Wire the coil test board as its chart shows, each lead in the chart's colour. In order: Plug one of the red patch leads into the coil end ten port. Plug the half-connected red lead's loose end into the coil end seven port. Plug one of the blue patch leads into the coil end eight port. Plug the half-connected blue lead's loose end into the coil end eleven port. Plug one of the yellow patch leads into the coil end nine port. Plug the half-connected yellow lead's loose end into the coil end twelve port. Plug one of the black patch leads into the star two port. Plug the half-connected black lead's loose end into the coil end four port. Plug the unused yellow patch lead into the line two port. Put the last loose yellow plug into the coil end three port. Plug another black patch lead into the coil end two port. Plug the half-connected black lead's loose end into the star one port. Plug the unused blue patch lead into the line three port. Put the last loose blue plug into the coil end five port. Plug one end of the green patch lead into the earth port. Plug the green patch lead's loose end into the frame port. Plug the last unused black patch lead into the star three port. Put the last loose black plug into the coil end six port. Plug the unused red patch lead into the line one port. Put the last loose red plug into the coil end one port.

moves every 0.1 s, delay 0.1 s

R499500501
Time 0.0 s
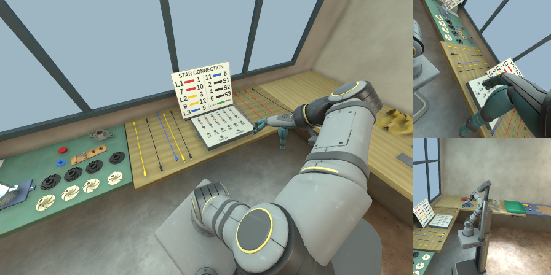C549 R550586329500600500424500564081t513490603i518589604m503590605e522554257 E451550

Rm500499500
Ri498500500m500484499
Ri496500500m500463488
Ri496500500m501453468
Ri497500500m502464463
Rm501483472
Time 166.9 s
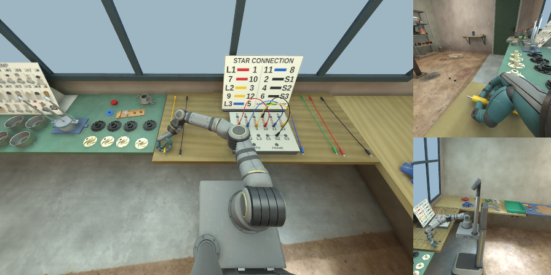C556 R443663338503569428400500496002t515526590i516545592m505537557e532619333 E500557

Rt500501499i501494497m500500498
Rm500500498
Rm500500498
Rt500503498i501494496m500501498
R502499502502501500500i501493496
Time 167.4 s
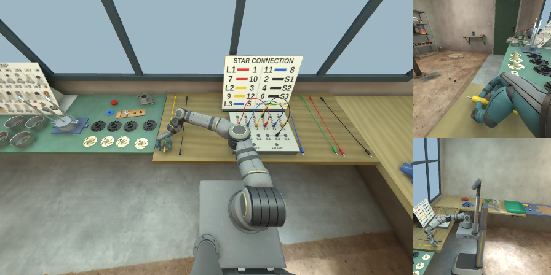C556 R443662338503569428400500496003t515525590i516545592m505537554e532618333 E500557

R504497505504504501500t500504498
R508495511509509501500
R513493517513514501500
R521492521519517500500
R528491524523520500500
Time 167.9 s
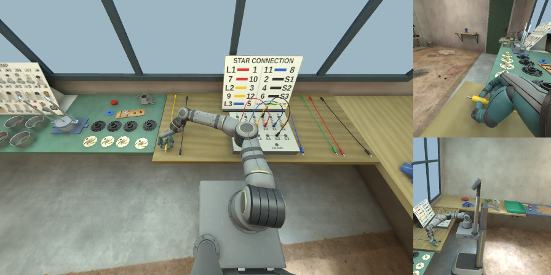C556 R445661342495577436400499507003t515526591i516545592m505538553e539615334 E500557

R536491524527520499500e556461490
R543492523529519498500t501505497i502492495
R551494521530515495500t501506497i502491494
R557494519531512493500t501508496i502489493
R563493518530509491500t501509495i503488492
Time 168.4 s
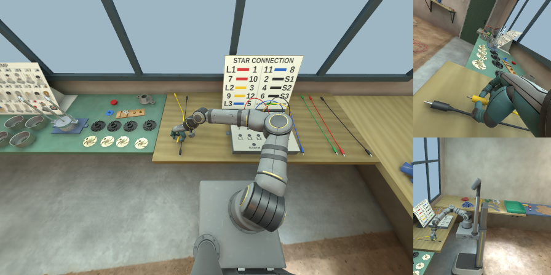C556 R462659354485596477406493533003t515526590i516545592m505538553e562597330 E500557

R566492517529506491500t501510494i503487491
R568491516527503490500t501511494i503487490e510438455
R568490515526500489500e500442452
R568487514525498489500e489445451
R568485513525495489500e479449451
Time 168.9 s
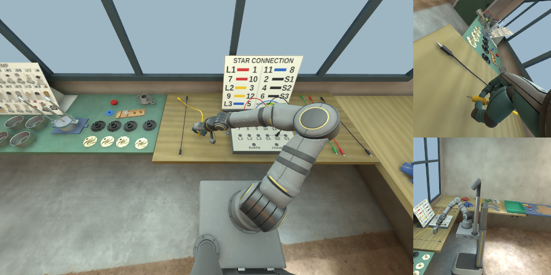C556 R491655363497598520407490535003t515526590i516545592m505538552e570568312 E500557

R569483511524493490500e482460454
R569482508523491490500t501509495i503488492
R569482504521488491500t501511494i503487490
R569483500520486492500
R568487494517483493500
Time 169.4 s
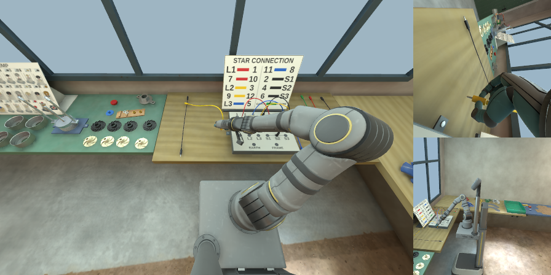C556 R521647369505584554402493520003t515526590i516545592m505538552e564552292 E500557

R566492489515482495500
R561497486511483496500
R556503484507484497500
R546506486504487497500
R536508489501490498500e519510498
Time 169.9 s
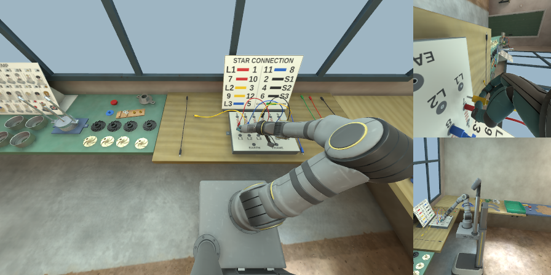C556 R548645364494572569400498494003t515526590i516545592m505538552e568551284 E500557

R524506493500494498500t502510494i503487491
R514504497500496499500t501506497i502491494
R507502499t500503498i501493496
Rt500503498
hold
